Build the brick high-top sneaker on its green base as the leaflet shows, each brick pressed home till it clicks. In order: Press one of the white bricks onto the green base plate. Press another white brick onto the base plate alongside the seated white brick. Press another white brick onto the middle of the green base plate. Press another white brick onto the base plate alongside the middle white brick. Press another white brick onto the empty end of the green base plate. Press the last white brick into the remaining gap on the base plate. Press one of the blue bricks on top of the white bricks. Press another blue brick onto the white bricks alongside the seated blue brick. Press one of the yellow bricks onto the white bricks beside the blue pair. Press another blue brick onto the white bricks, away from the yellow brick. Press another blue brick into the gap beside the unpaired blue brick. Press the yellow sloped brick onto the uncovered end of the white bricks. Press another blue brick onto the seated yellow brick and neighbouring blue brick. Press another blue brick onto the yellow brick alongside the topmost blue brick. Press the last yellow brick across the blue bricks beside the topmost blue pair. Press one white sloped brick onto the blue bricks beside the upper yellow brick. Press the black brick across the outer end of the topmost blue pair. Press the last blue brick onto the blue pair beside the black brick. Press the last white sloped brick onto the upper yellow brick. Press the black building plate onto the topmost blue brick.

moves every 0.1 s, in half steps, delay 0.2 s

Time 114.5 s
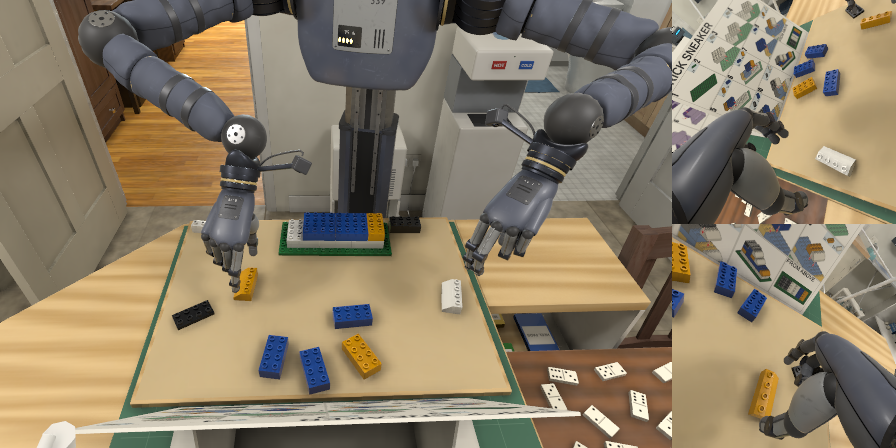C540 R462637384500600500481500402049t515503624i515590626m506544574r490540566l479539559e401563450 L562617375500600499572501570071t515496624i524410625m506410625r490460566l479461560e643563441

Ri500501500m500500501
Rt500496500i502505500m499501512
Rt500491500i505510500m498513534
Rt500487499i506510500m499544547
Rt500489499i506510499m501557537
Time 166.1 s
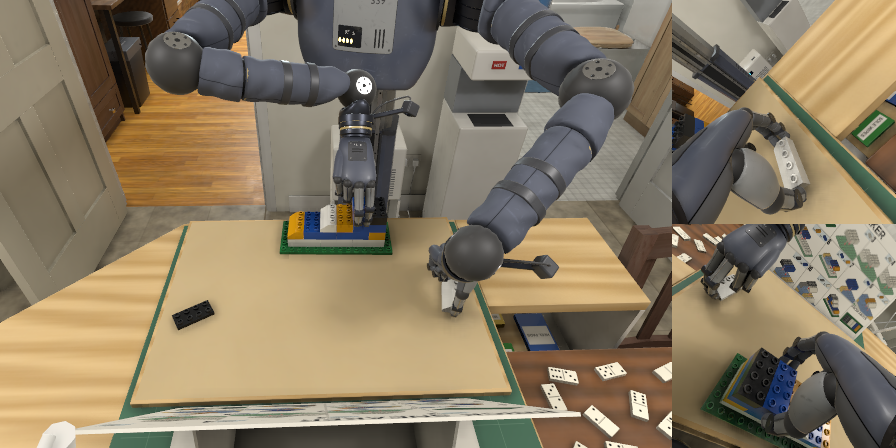C540 R514630418500600499500499400063t514506624i523584625m506585625r490543556l478542550e437564427 L554646379500600500483500402061t515492624i524415625m506416625r490460566l479460559e595564404

R500474500t501499500i500503500m500503500r500497505l501498506 Lt503458490i498521498m500519496
R500466500r500499506l501499503 Lt503460490r500500497l501500498
R500462500t501503500 Lt503459489i498523497m499521495r500500497l501499498
R501472502t500502500r500501503l500500502 Ll501499498
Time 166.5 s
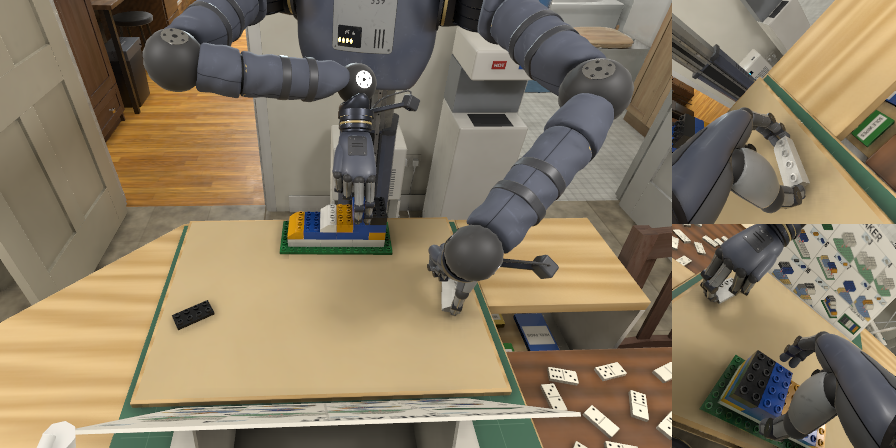C540 R514626418500600499500499400074t515501624i523590625m506590625r490540560l478540555e436563427 L554646379500600500483500402057t515488624i524416625m507416625r490460563l479460556e595564404

R500488500r500500502 Lr500500497l500500498
Rr500500502 Ll500500498
Rl500500502 Lr500499497l500500498
R500500500r500500501
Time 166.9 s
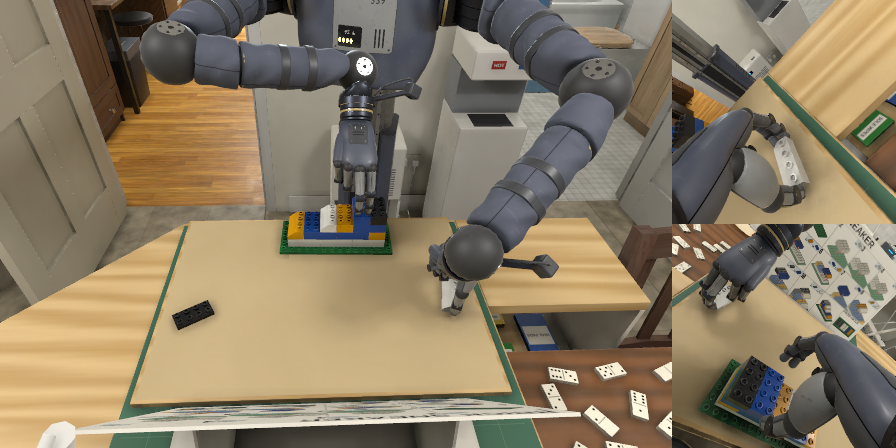C540 R514622418500600500500500400072t515503624i523590625m506590625r490540565l478540557e436560427 L554646379500600500483500402057t515488624i524416626m506416625r490460560l479460554e595564404

Ri500501500m500498500 Lr500499498l500499498
Rt500496501i498505501m500486497l501499501
Rt500490500i495511500m499466481
Rt500487499i493513499m500460462 Lr499499499
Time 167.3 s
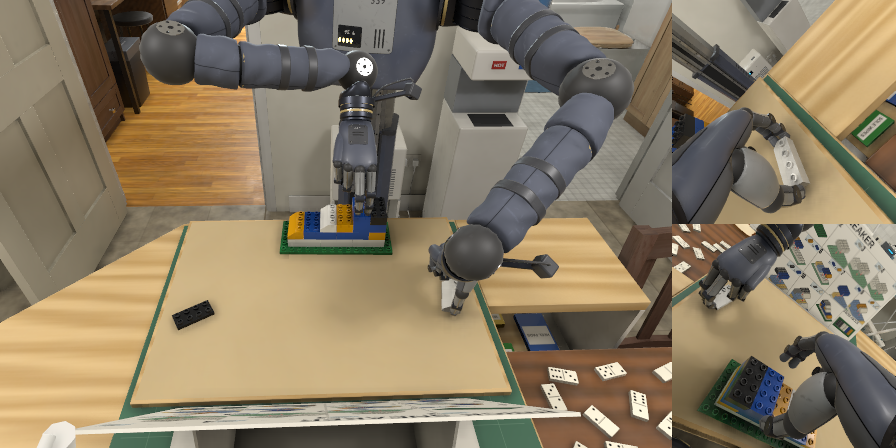C540 R514622418500600500500500400071t515503624i523591625m506589625r490540566l478540559e436560427 L554646379500600500483500402057t515488624i524416626m506416625r490459557l479459552e595564404

Rt500489498i494509498m501471460
Rm501488474
hold
Rm500499493
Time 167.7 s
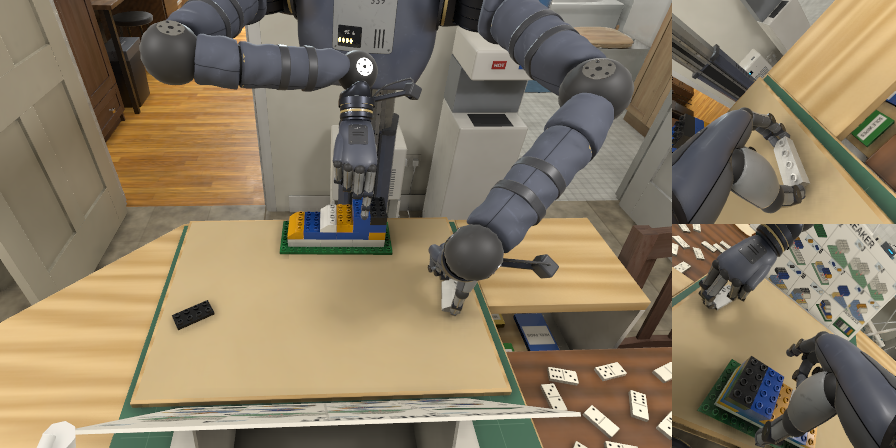C540 R514622418500600499500499400070t515490623i516605624m506545584r490540566l479539559e436560427 L554646379500600500483500402057t515488624i524416626m506416625r490458556l478459551e595564404

hold
hold
hold
R488502491500496500500t500510501i500496501 L500482500
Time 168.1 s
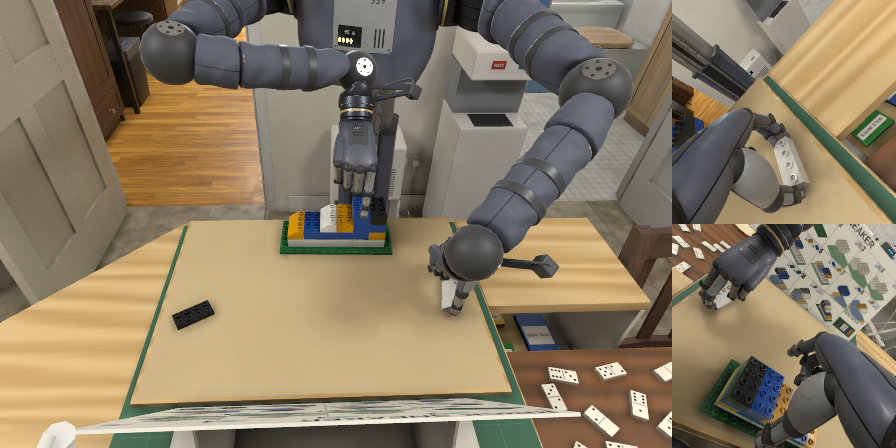C540 R514622418500600499500499400071t515488623i515605624m506544575r490540566l479539559e436560427 L554646379500600500483500402057t515488624i524416626m506416625r490458556l478459551e595564404

R472506482500494500500t500516501i500489502e462488512 L498460501
R451510467500490500500t500516497i500488501e437480523 L491432505500498500500e516460499
R432514455500486500500t500513490i500487495e417480537 L481416514e516452499
R413516443500482500500t501513483i500489490e401480552 L456414532501496497500e507452500
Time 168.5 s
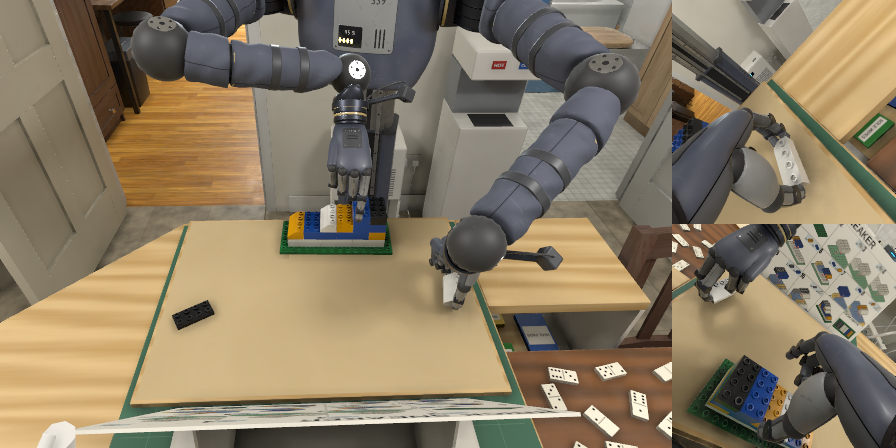C540 R510623415500600500503500400055t515500624i515597626m506543575r490540566l479539559e432559428 L554641379500600500483500402057t515488624i524416626m506416625r490458556l478459551e596562404

R403520435500480500500t501510486i501487483e401482561 L430424550500492496500
R399522431500478500500t501512492i501489487e411484565 L412444564501492494500
R399520431499478498500t500505498i501490493e426482562 L403464572501490494500
R400520430501478497500t500505499i500497498 L401482576503490493500
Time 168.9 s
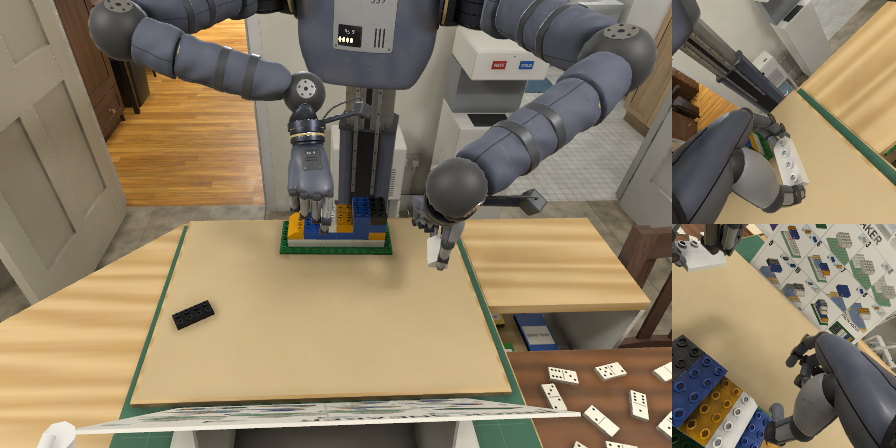C540 R492627403499600500517500401030t516516608i516579612m506543575r490540566l479539559e413555438 L544623387502600499487499401057t515488624i524416626m506416625r490458556l478459551e597552403

R400520430500478500500i500496500 L400490574502490496500
R401524432500478500500 L401502576502490496500e433506487
R404522432500478500500 L404506573502490496500e428506490
R411520440500480500500i500496499m500500499 L420512561502492496500e440510495
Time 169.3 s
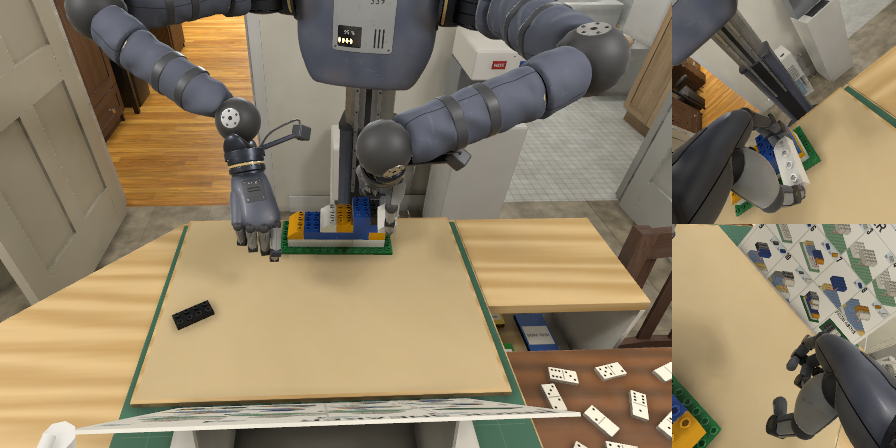C540 R470632388499600500533501406020t516522606i517572608m506543575r490540566l479539559e400551450 L522620403507600501494501400057t515488624i524416626m506416625r490458556l478459551e587551401

R421518445499484498500i500499500e507474493 L441518549503492498500e447514498
R429520450497484499500t500502500i500497499e510488489 L459524537502494499500
R433518449498484501500t501500500i500501500e501526497 L479526523
R439524458501486502500e493560507 L495528510e494512501
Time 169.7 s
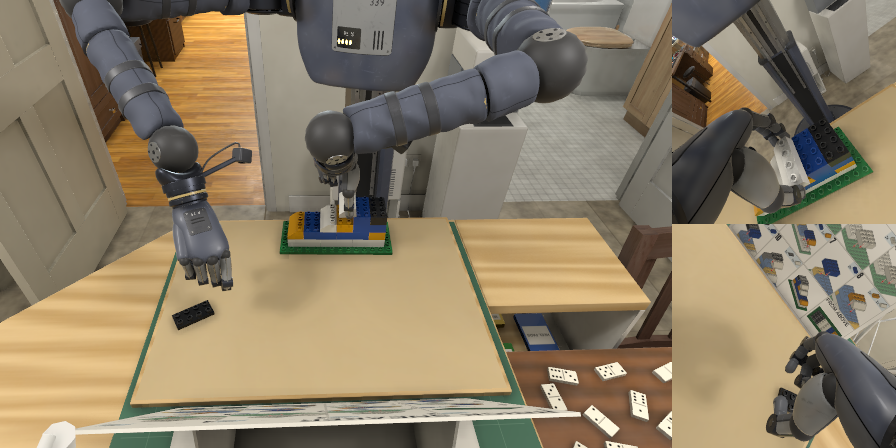C540 R452636376501600501545500411018t516523606i517569608m506543574r490540566l479539559e399546451 L507622416510599503500503400057t515488624i524416626m506416625r490458556l478459551e573553399

R453524470500490500500 L499518503e498514501
R473524484 L498506501500500500500
R491514494
R501502497498498501500
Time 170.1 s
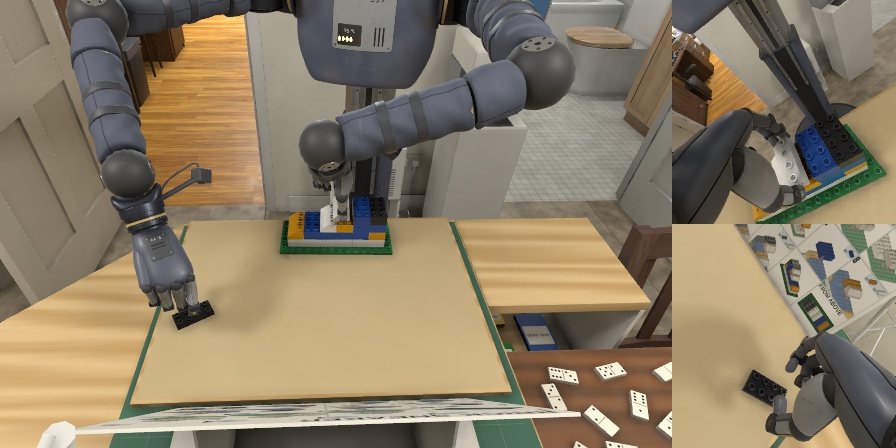C540 R440641368500600501553500415018t517523606i517570607m506543574r490540566l479539559e399554451 L505627418510599503500503400057t515488624i524416626m506416625r490458556l478459551e570556400

hold
hold
R500510500 L504508500502500499500
R500520500 L509516499
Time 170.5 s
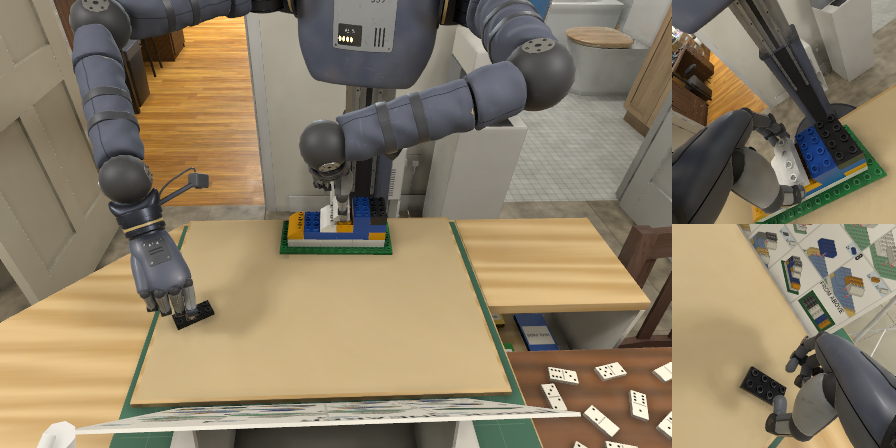C540 R440642367500600500554500416019t517523606i517570607m506543574r490540566l479539559e399557451 L505627418510599503500503400057t515488624i524416626m506416625r490458556l478459551e570556400

R501528502 L514514503502500499500
R501528502 L514506508
R500524500 L511508507496500509500
R500516500 L505512504493502519500
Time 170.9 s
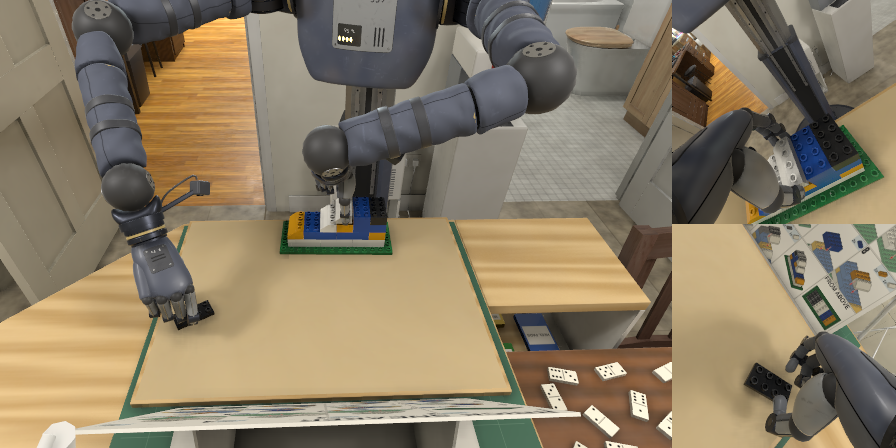C540 R439647367500600500554500416019t517523606i517570607m506543574r490540566l479539559e400559451 L507629418510599504501503400057t514488624i524416626m506416625r490458556l478459551e571558400

L503518501493502516500
R503502501 L501526497
L498530497
L498532497
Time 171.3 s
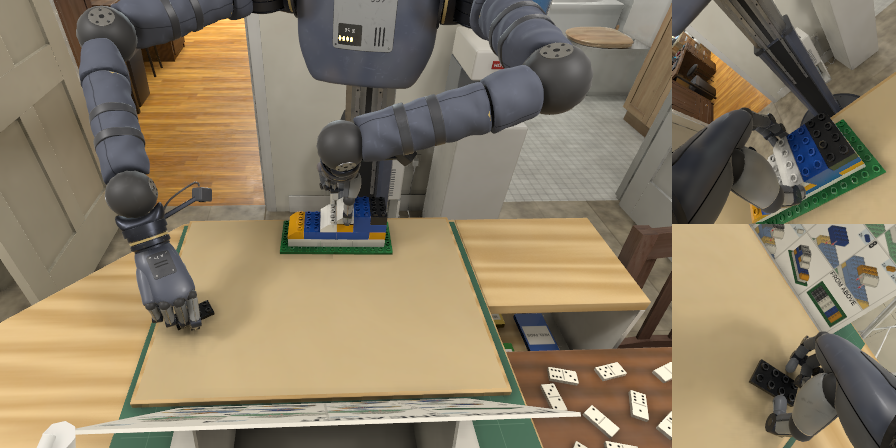C540 R440649367500600500554500416019t517523606i517570607m506543574r490540566l479539559e400562451 L507630418501600499500499400057t515489624i524417625m506417625r490458556l478459551e577558400

L501532497
hold
L501520497
L501510497
L501510497
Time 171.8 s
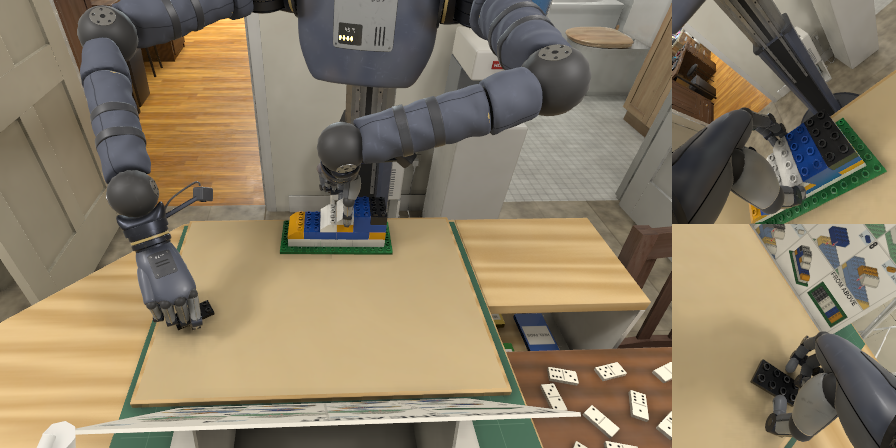C540 R440649368500600500554500416019t517523606i517570607m506543574r490540566l479539559e401562450 L507631419501600499500499400057t516489624i524417625m506417624r490458556l478459551e576559400

L501510497
hold
R499500498
Rt500504500i500496500 Lt502468493i499516498m500515497r500499499
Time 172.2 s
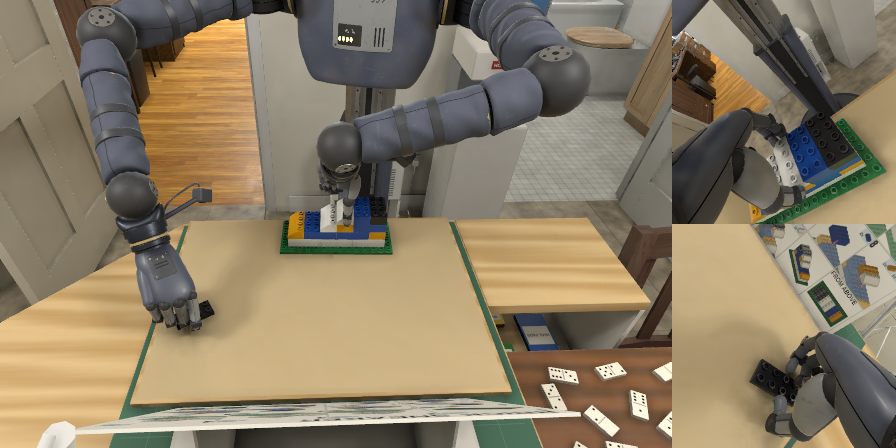C540 R440649367500600500554500416019t517523606i517570607m506543574r490540566l479539559e400562451 L507630419501600499500499400057t516489624i524417625m506417624r490458556l478459551e577559400

Rt500505500i500495500 L501506497t500489499i500506500m500505500r500499500
L501502497t500501500i500499500m500499500r500501500
Ri501495500 L501500497t500502500i500498500m500498500r500501500
Rt500502500i500495500 Lt500503500i500497500m500497500
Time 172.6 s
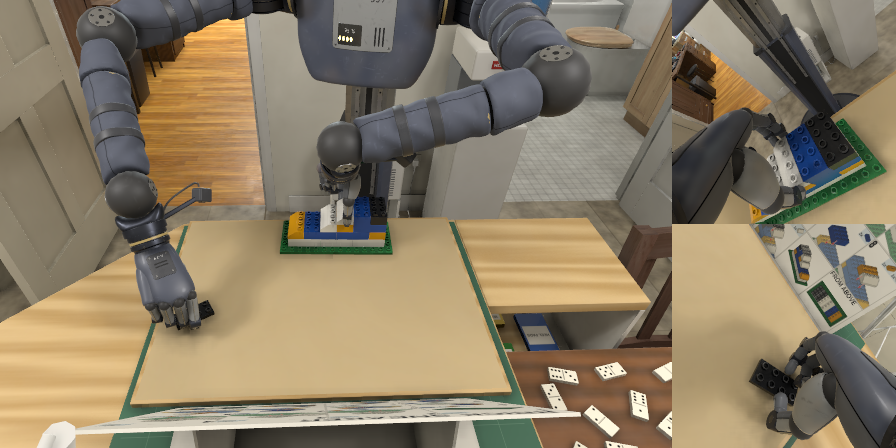C540 R439649367500600500554500416013t517527606i517566608m506543574r490540566l479539559e400562451 L507630418501600499500499400059t515490624i524416625m506416625r490457556l478459551e577559400

Rt500502500i500495500 L499498498t500504500i500497500m500497500
Rt500500499i500498499 L500496500t500508500i500493500m500493500r500501502l500500503
Rt500504498i501495497m500500498r500500498l500500498 L503484498500498500500t500505500r500501506l500501503
R501498502t501508497i502492496m500500497r500500497 L511470495500494500500t500502500i500499500m500498501r500501505l501502506
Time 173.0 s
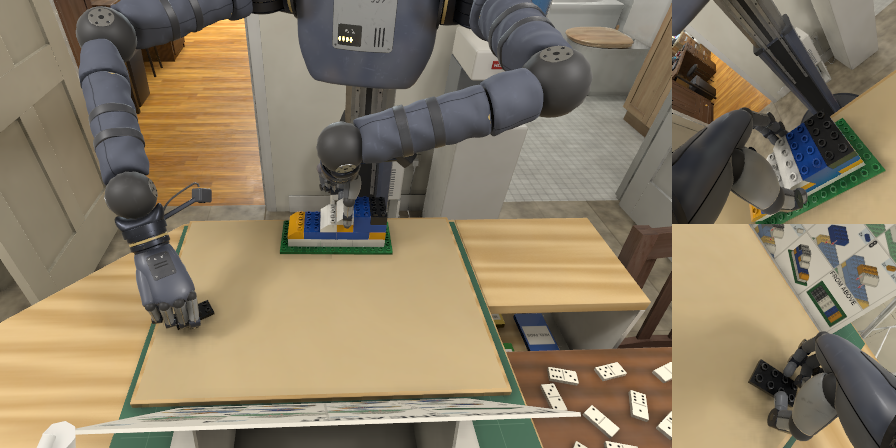C540 R440649367500600500554500416011t517528607i518564609m506543574r490540566l479539559e400562451 L507630418501600499500499400067t515494624i524412625m506412625r490459556l478459551e577559400

R505486504500498500500t501508497i502491496m500500497l501500497 L528460488500484500500m500502501
R514472508500494500500t501510496i502489495m500500497r500500497 L548456479500472500500t500499500i500503500r500500502l500500503
R534460521502486499500m500500497r500500497l501501497 L566454471500462500500m500502500r500500502l500500502e595466516
R557454535503478501500m500500497 L578458466501458502500r500500502l500500502e606466526
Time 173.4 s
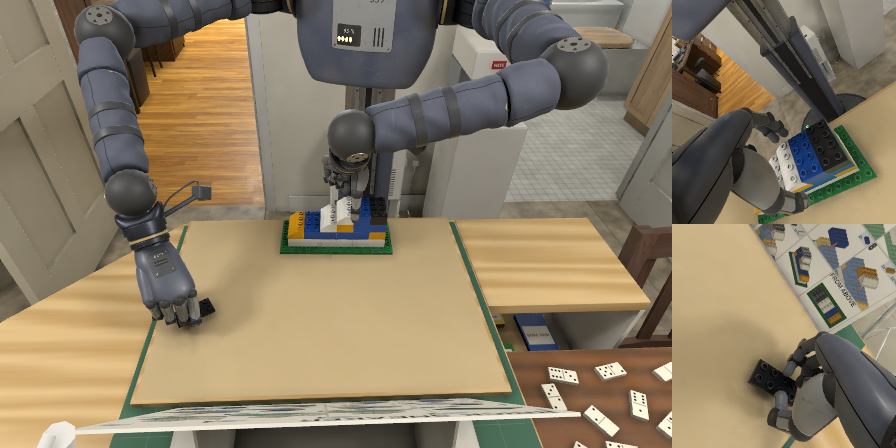C540 R440648368500600500555500416010t518528607i518564608m506543571r490540563l479539557e400561451 L511623416501600499508499400073t515497624i524409625m506409626r490460562l479461557e582556400

R574454548503472501500m500500497r500500497l500500498 L581460464501456502500r500500502
R586456555503468501500m500500497l500500498 L583462463500454500500r500500502
R591462559504466502500m500500497r500501497l500500498e505470492 L583466463500454500500r500500502
R591462559504466502500e513470483 L582466461500454500500
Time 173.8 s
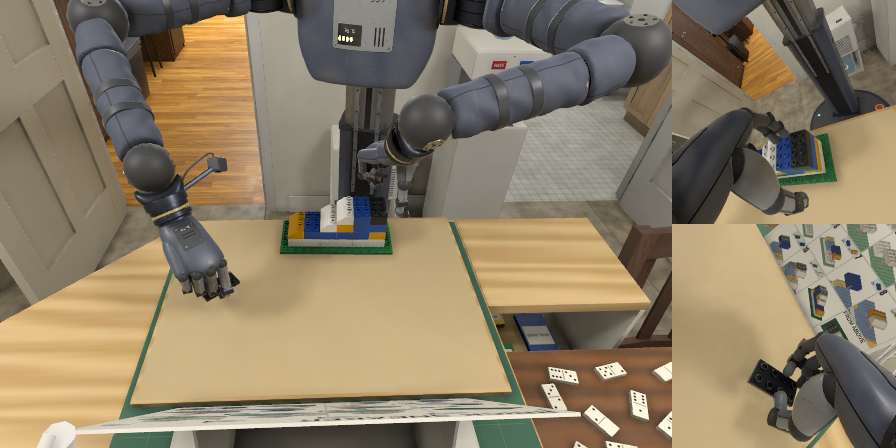C540 R453638376499600501568501427010t518528607i518563608m506543567r490540560l479540554e398555452 L527614409500600500539500408072t515497624i524410625m506410625r490460565l479461559e603550406

R591464559504464502500m500501498l500501499e514476482 L583468463500454500500
R592466558504464502500r499501498l500501499 L581470464500454500500
R593468560504464502500 L573478466500458500500
R592470561504466502500e531482471 L562486471500464500500
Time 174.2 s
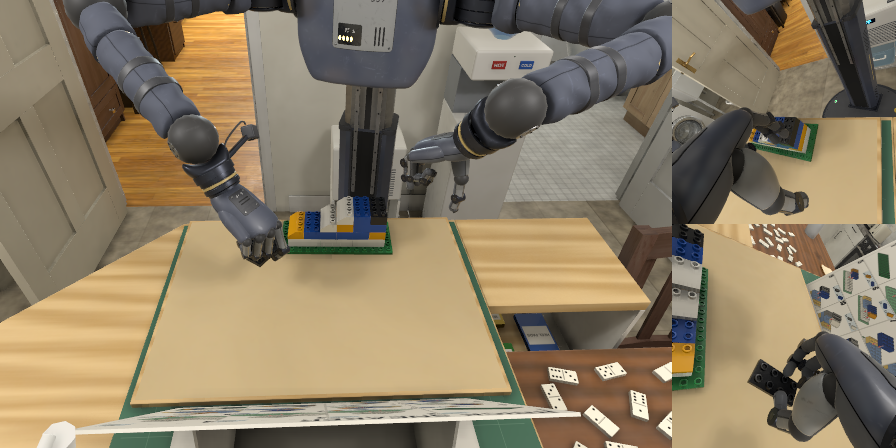C540 R472630388497600503585504447010t518528607i518563608m506544564r490541557l479540552e400549449 L545607401500600500568500427072t515497624i524410625m506410625r490460566l479461559e623547417

R591470559503466501500m500501499r500502499l500501499e538480467 L543498478499474498500e533498534
R592472561504464502500e547482462 L528508488501486497500
R593474560504464502500e550484459 L510506494500494500500
R592484561504464502500e555496459
